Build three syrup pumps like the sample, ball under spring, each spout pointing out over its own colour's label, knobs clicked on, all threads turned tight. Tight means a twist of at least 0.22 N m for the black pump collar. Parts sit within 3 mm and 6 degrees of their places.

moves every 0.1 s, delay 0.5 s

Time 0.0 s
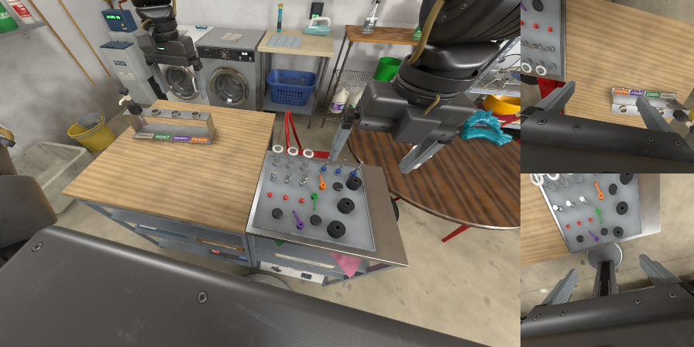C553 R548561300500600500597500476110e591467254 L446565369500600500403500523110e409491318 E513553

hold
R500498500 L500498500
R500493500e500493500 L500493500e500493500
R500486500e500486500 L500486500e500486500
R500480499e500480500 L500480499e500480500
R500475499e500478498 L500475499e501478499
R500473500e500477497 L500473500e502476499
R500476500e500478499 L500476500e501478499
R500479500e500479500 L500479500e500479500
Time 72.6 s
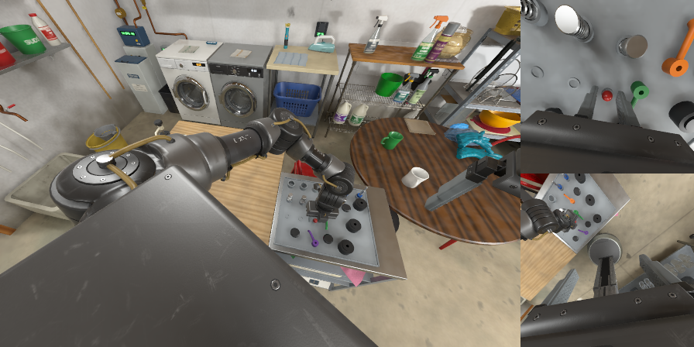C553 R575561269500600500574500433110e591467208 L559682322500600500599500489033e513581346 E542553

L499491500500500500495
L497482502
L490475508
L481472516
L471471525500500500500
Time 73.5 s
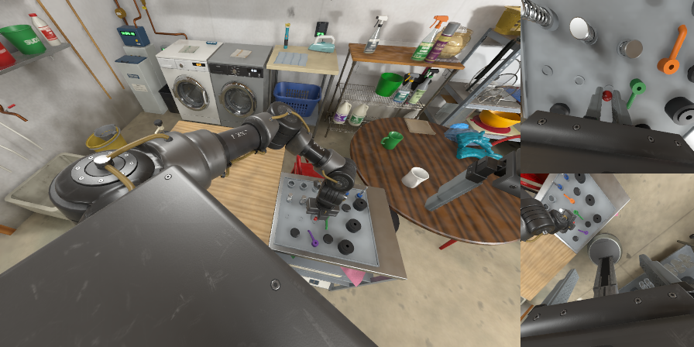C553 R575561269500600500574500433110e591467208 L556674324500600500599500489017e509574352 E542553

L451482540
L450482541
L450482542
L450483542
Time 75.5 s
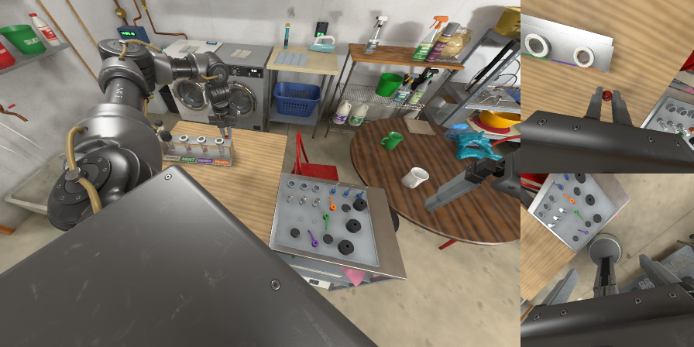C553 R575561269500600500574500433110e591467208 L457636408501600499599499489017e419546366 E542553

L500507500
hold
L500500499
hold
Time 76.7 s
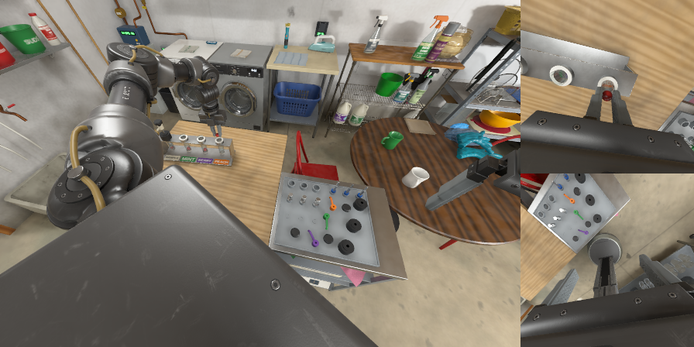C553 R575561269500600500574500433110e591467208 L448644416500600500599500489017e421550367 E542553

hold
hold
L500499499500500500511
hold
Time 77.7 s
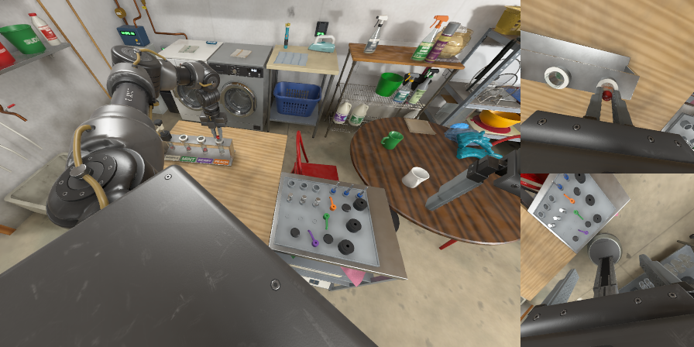C553 R575561269500600500574500433110e591467208 L448647416500600500599500489028e422551367 E542553

hold
hold
L503493497500500500507
L509486493
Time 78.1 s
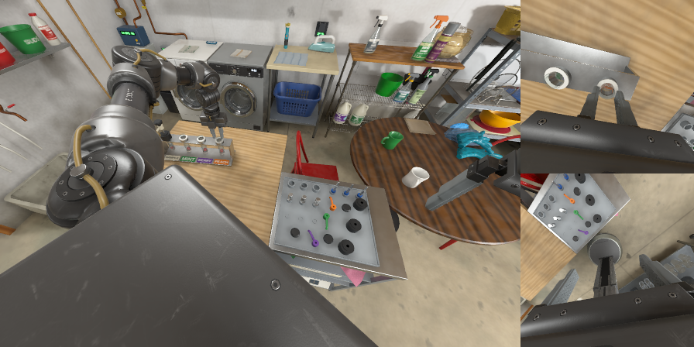C553 R575561269500600500574500433110e591467208 L448647416500600500599500489028e422551367 E542553

L522485483501500500500
L536488471502500500500
L546494463502500500500
L551499460502500500500e512497504
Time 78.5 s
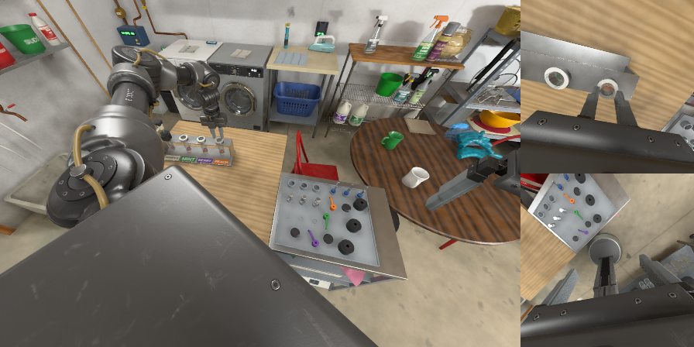C553 R575561269500600500574500433110e591467208 L448647416500600500599500489028e421551367 E542553

L553503459502500500500e520498507
Re500499500 L555504458502500499500e526499509
L553504459502500499500e531500510
Re501498501 L553504459
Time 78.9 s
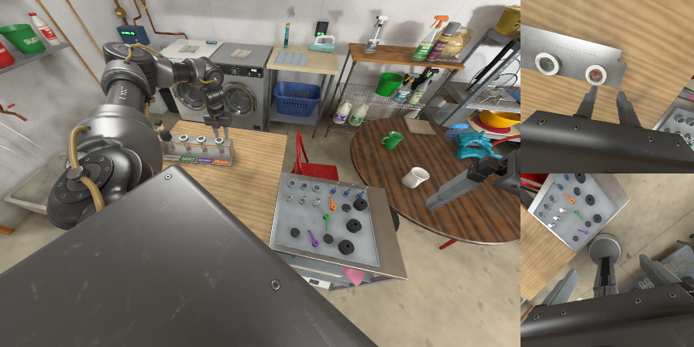C553 R575561269500600500574500433110e591467208 L459642407500600502599500489035e420549366 E542553

L553507458502500500500
L552507458502500500500e552505507
L553507459502500499500e556504505
L552511459502500499500e561506501
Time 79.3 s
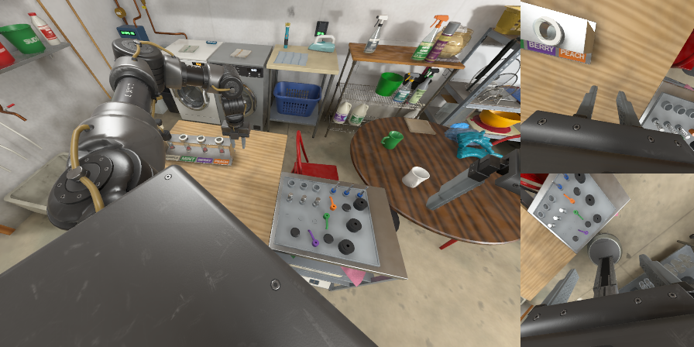C553 R575561269500600500574500433110e591466208 L481643390500600506599500489035e430548369 E542553

L550514461
L547517462502500500500
L540518468
L533520474502500499500
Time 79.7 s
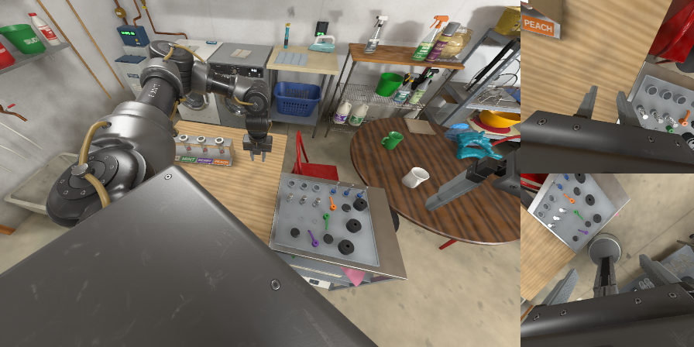C553 R575561269500600500574500433110e591467208 L503645372501600509599500489035e452551372 E542553

L525523481
L518525486
L510524492501500500500
L504520497
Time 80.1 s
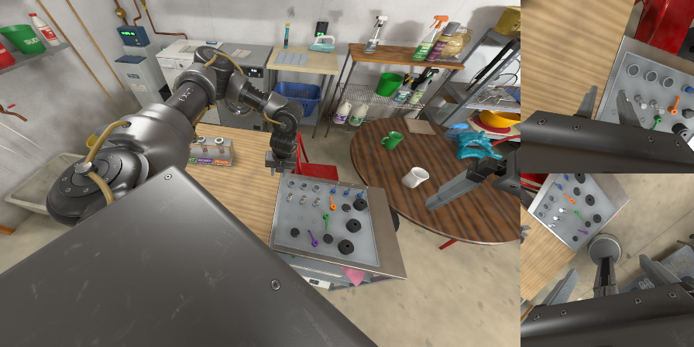C553 R575561269500600500574500433110e591467208 L524652356501599512599500489035e477556370 E542553

L501513499
L500507500
hold
hold
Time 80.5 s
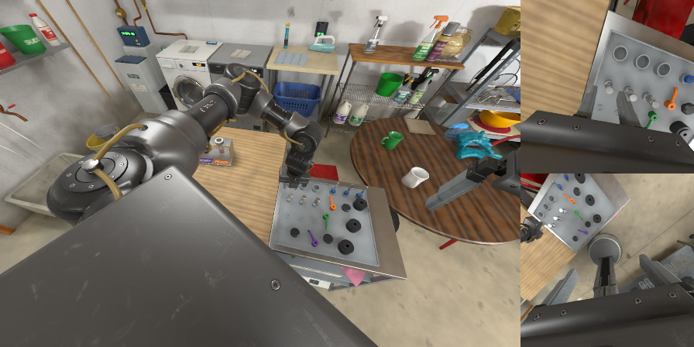C553 R575561269500600500574500433110e591467208 L533661348501599513599500489035e488564366 E542553

L499500500
hold
hold
hold
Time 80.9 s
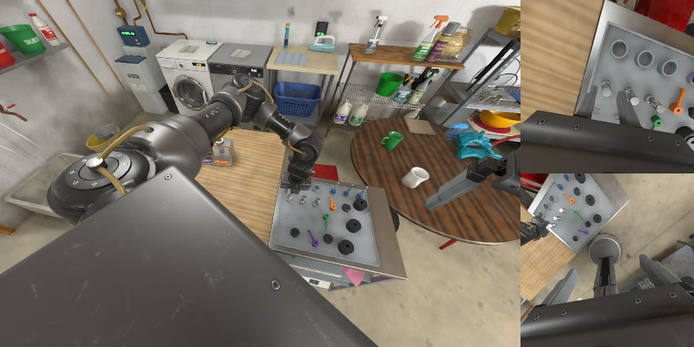C553 R575561269500600500574500433110e591467208 L534667348501599514599500489035e488567365 E542553

L500506500
L500511501
L500513500
L500510500
L500506500
hold
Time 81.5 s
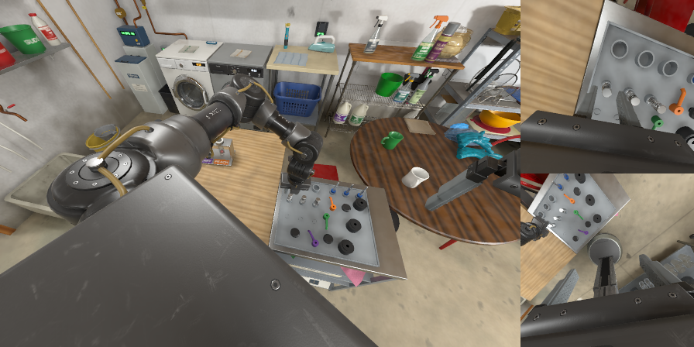C553 R575561269500600500574500433110e591467208 L534667348501599514599500489035e488568365 E542553

hold
L500499500500500500480
hold
hold
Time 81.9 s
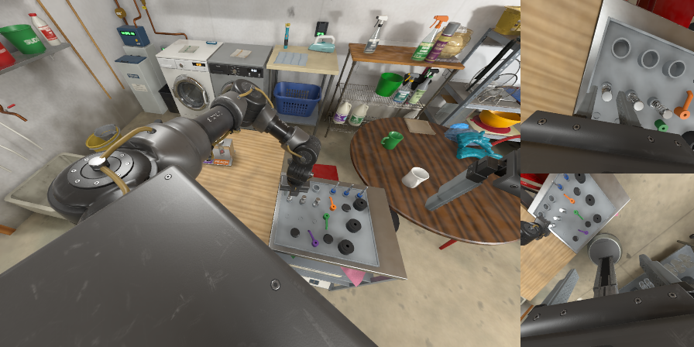C553 R575561269500600500574500433110e591467208 L534672348501599514599500489035e488571364 E542553

hold
hold
hold
L500500500500500500496
hold
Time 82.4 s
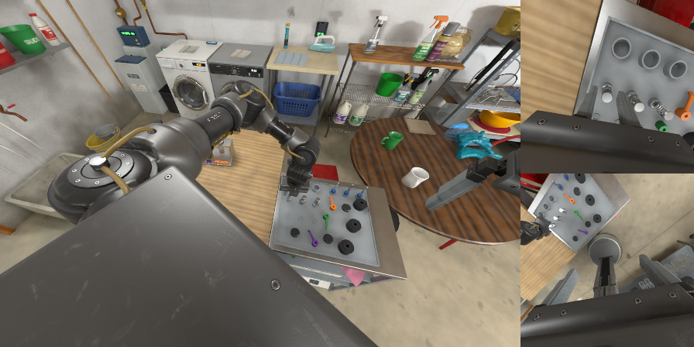C553 R575561269500600500574500433110e591467208 L534672348501599514599500489021e488571364 E542553

hold
L500490499500500500505
L499480500e499482504
L498472504
L495470507
L490469514
L485470522
L480473530
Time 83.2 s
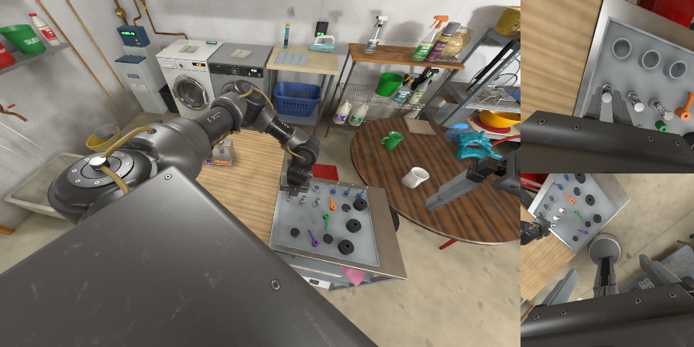C553 R575561269500600500574500433110e591467208 L534669348502599514599500489018e488568365 E542553

L476475535
L471477540
L467478545
L463480548e454484504
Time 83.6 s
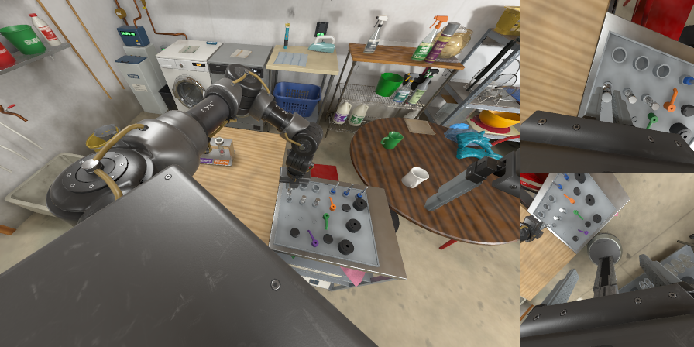C553 R575561269500600500574500433110e591467208 L531657353501599514599500489018e481558369 E542553

L461482548e453485502
Re500500500 L459484546e456489499
L459486544e461491497
L459489539
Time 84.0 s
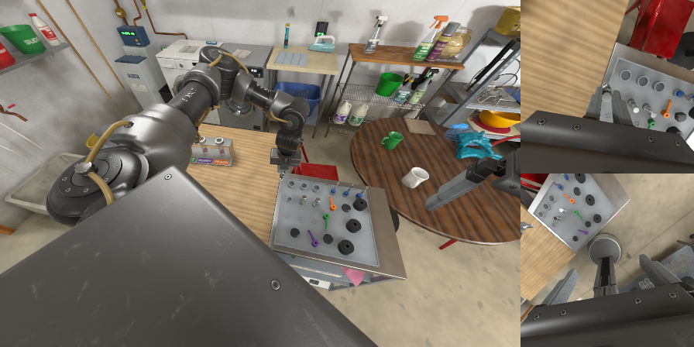C553 R575561269500600500574500433110e591467208 L520646368501599514599500489018e464551372 E542553

L461489534
L462491529
L462492527
L461493525
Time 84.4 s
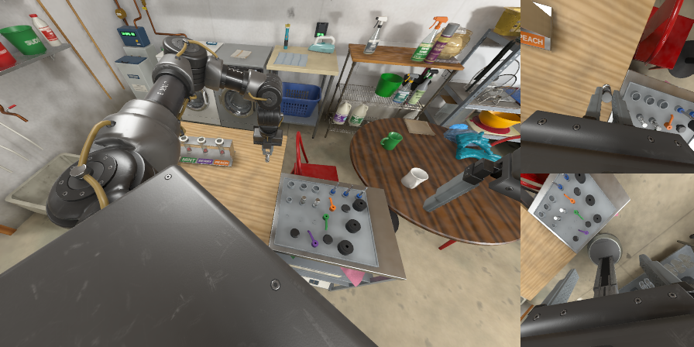C553 R575561269500600500574500433110e591467208 L504639388501599514599500489018e446546372 E542553

L458494523500500500500
L457493521e474497492
L455493519e474497491
L450494517e471500489
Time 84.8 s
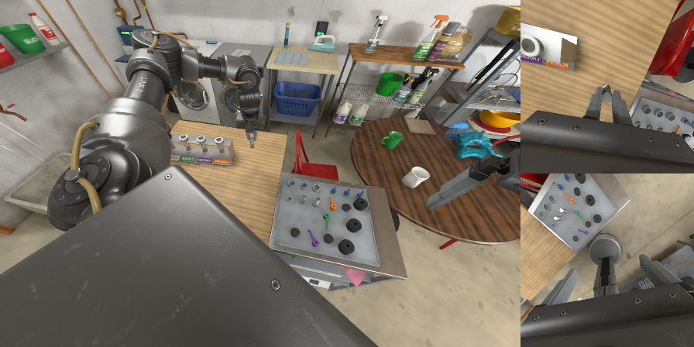C553 R575560269500600500574500433110e591467207 L487634402502599514599500489018e433544370 E542553

L443494516e469502487
L438492515e468501485
L435493512
L433493509
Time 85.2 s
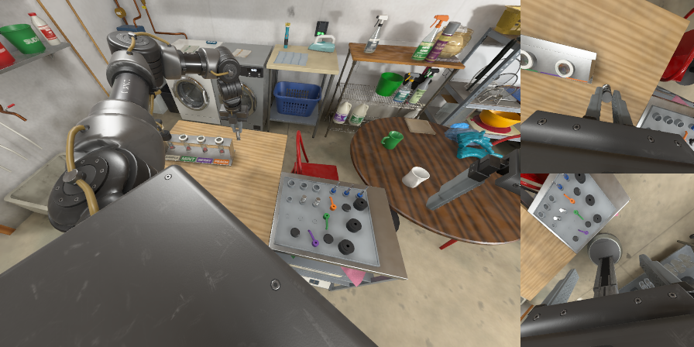C553 R575561269500600500574500433110e591467208 L469632412502599514599500489018e422544366 E542553

L434494506
L436495505
L438498503
L447503502
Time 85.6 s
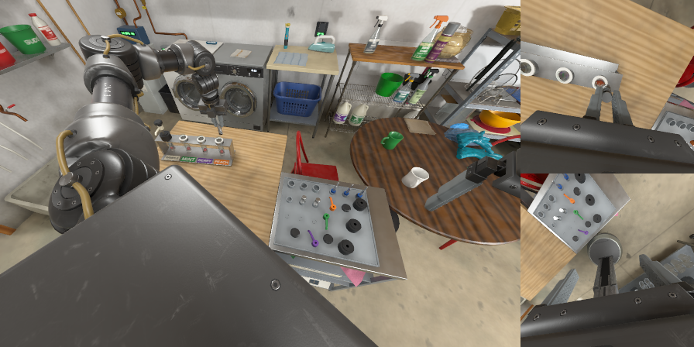C553 R575561269500600500574500433110e591467208 L445629419502599514599500489018e408545360 E542553

L457508502
L474512501
L488514501
L497511500
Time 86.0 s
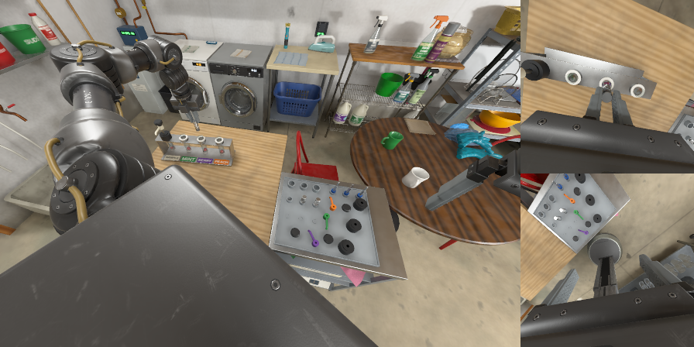C553 R575561269500600500574500433110e591467208 L417627422502599514599499489018e399547355 E542553

L500506500
L501502500
hold
hold
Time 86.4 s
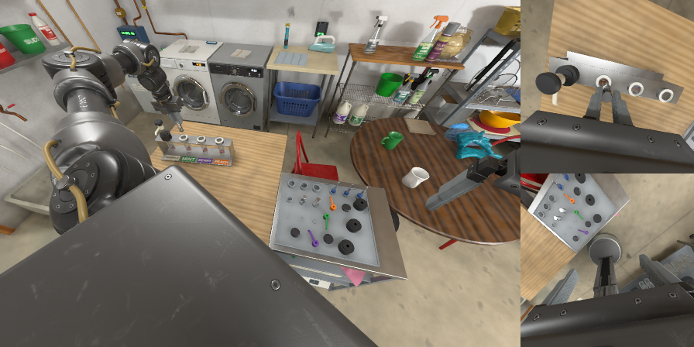C553 R575561269500600500574500433110e591467208 L402631422502599514599500489018e397549353 E542553

hold
L501504500
L501509500
L500513500
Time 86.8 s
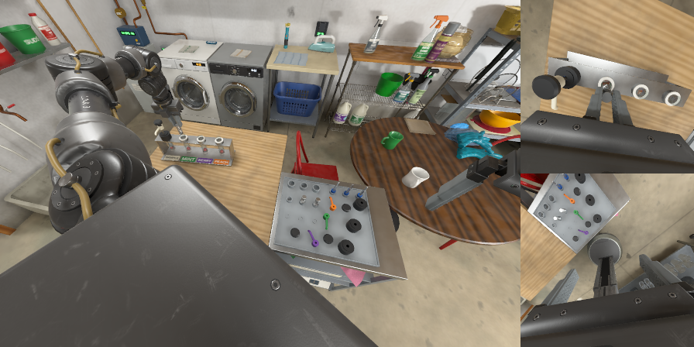C553 R575561269500600500574500433110e591467208 L401633422502599514599500489018e397550354 E542553

L500515500
L500520500499500500500
L500523500
L500519500
L501512500500500500500
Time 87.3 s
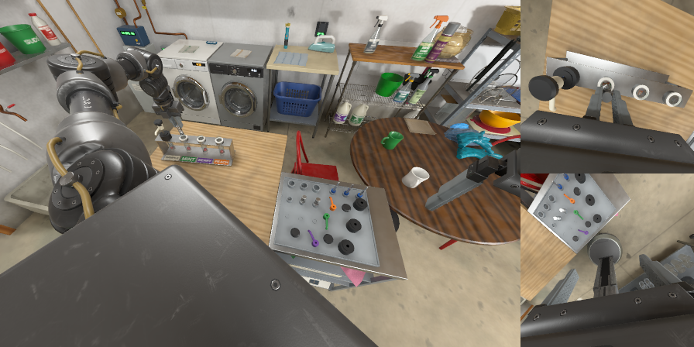C553 R575561269500600500574500433110e591467208 L401636422502599514599500489018e398551354 E542553

L500505500
hold
hold
hold
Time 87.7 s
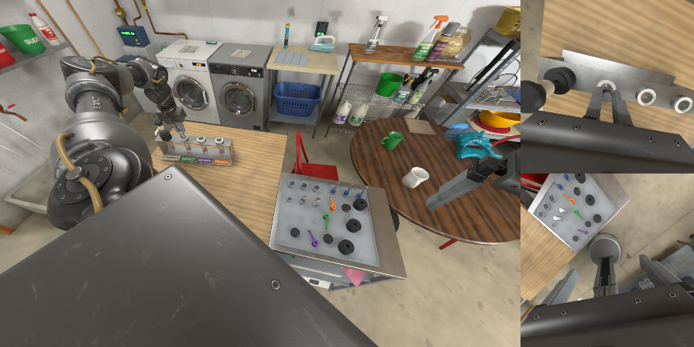C553 R575561269500600500574500433110e591467208 L401644422501599513599500489018e401553356 E542553

L500500500500500500511
hold
hold
hold
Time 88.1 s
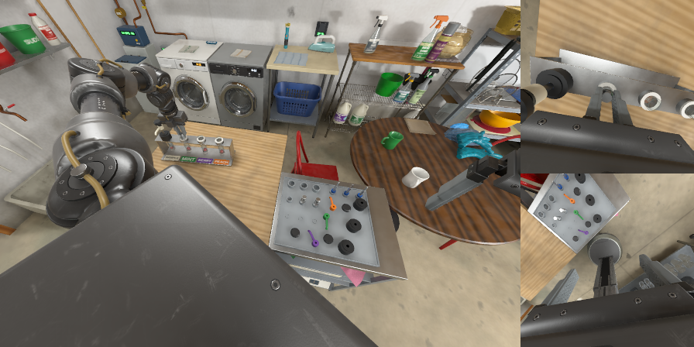C553 R575561269500600500574500433110e591467208 L401647422501599512599500489018e401554356 E542553

hold
hold
L504493498500500500506
L509487495
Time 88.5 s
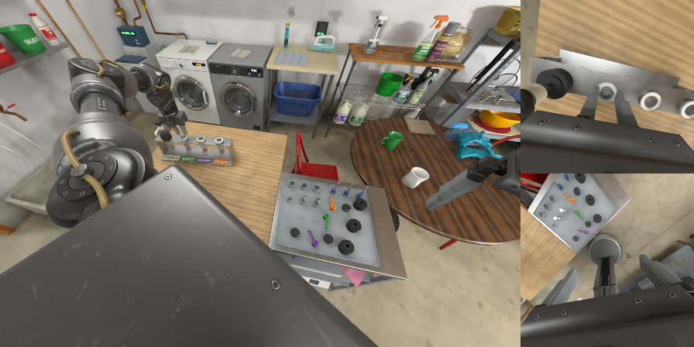C553 R575561269500600500574500433110e591467208 L401647422501599512599500489029e401554356 E542553

L523486487
L538489479499500500500
L550494473498500500500
L556499471
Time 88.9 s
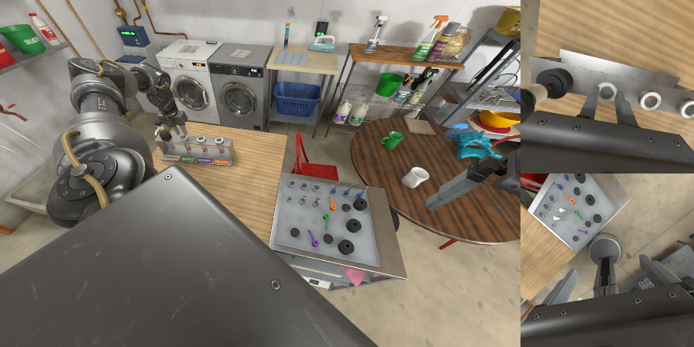C553 R575561269500600500574500433110e591467208 L402646422501599512599500489035e401553356 E542553

L558504470498500500500
L559505469498500500500
L559506468498500500500e516496513
L559506468498500500500e523495515
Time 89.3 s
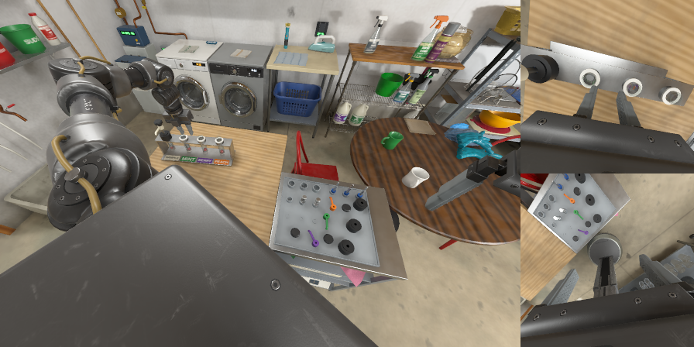C553 R575561269500600500574500433110e591467208 L416641415501599512599500489035e396552353 E542553

L559505469498500500500e528496519
L559505469498500500500e532498520
L559505468498500499500e537498519
L558505469498500499500e541499519
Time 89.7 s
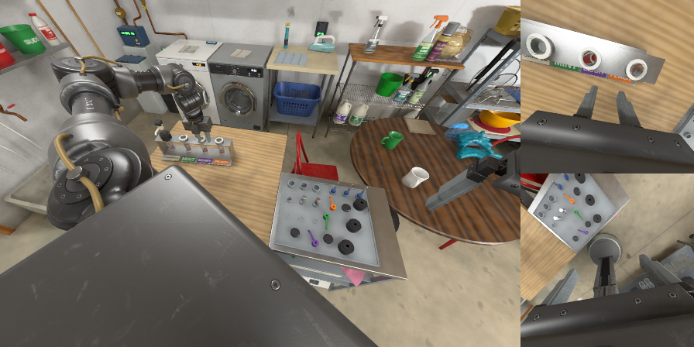C553 R575561269500600500574500433110e591467208 L440643402501600510599501489035e400552355 E542553

L558505469498500500500e548500519
L557505469498500500500e551502517
L558505469498500500500e554503515
L558505469498500500500e558503511
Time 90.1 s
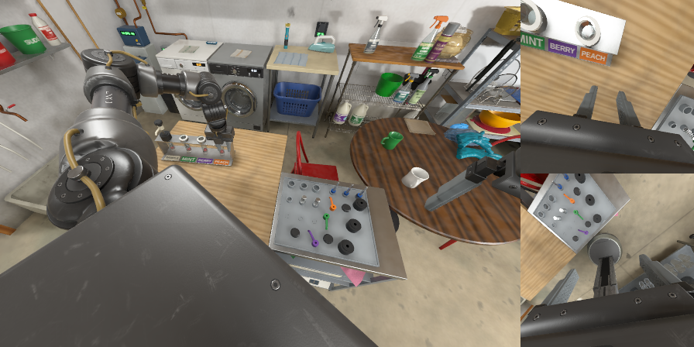C553 R575561269500600500574500433110e591467208 L465646389501600508599500489035e414550363 E542553

L559505469e562504508
L558505469498500500500e562505504
L557506470
L558507469
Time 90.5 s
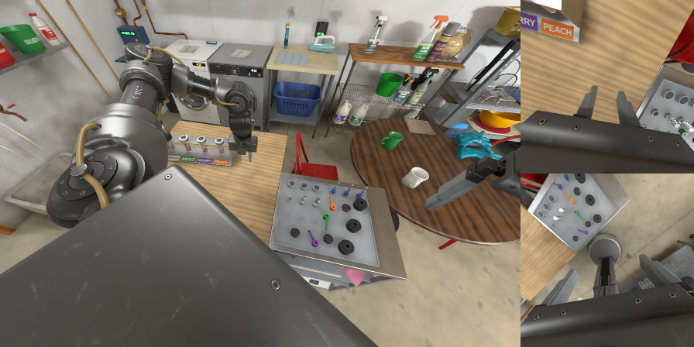C553 R575561269500600500574500433110e591467208 L489648376500600505599500489035e435551371 E542553

L557508469499500500500
L556511470498500500500
L552514473
L545516476499500499500e547513482
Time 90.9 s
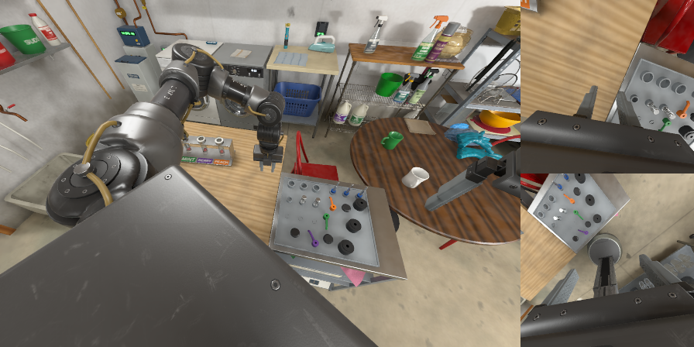C553 R575560269500600500574500433110e591467208 L514650363500600503599501489035e462553372 E542553

L534519481499501499500
L523521487
L512521494
L505518498
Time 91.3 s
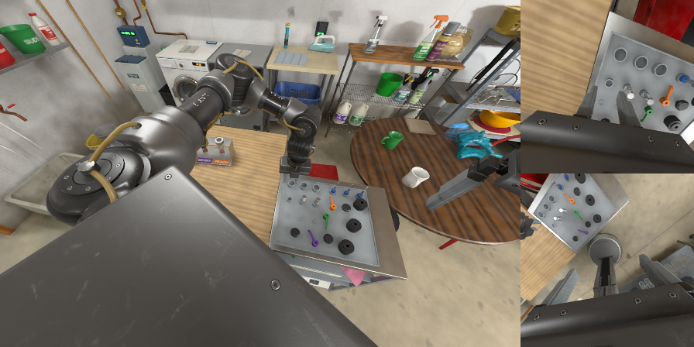C553 R575560269500600500574500433110e591467208 L537654350499600501599501489035e486558367 E542553

L501512500
L500506500500500500500
hold
hold
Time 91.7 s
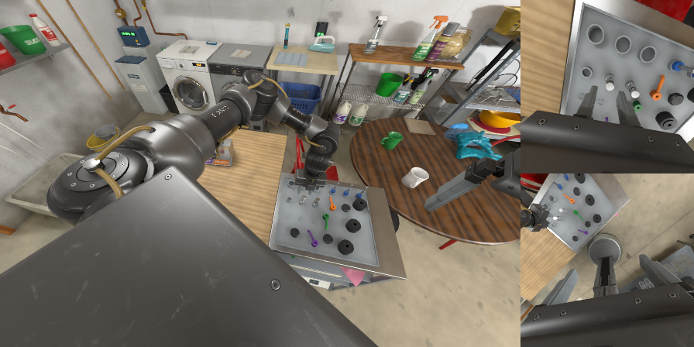C553 R575561269500600500574500433110e591467208 L548664344500600500599500488035e498565361 E542553

hold
L500506500
L501512501
L500514501
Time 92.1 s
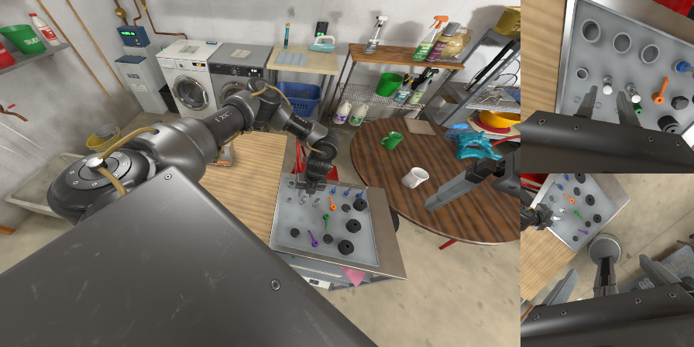C553 R575561269500600500574500433110e591467208 L549667344500600500599500489035e499567360 E542553

L500511501
L500506500
hold
hold
L500500499500500500480
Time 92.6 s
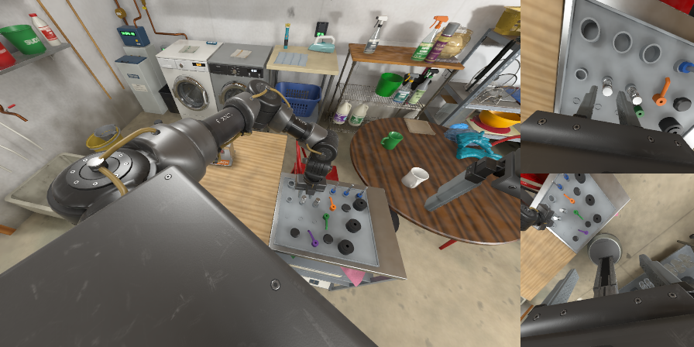C553 R575561269500600500574500433110e591467208 L549670344500600500599500489035e499570359 E542553

hold
hold
hold
hold
hold
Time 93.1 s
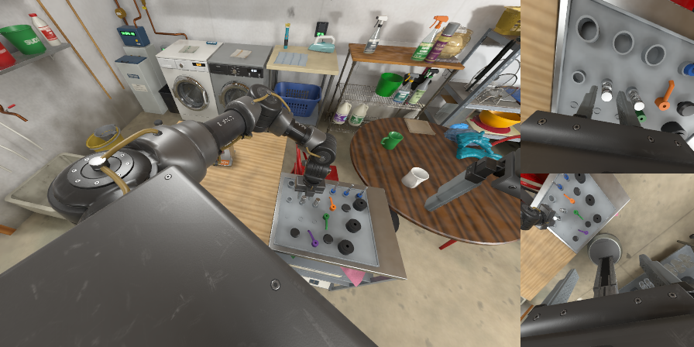C553 R575561269500600500574500433110e591467208 L549672344500600500599500489035e499571359 E542553

L500500500500500500496
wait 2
L500490500500500500505
L499480501
L494473504
L486471507
L474470515e473477516
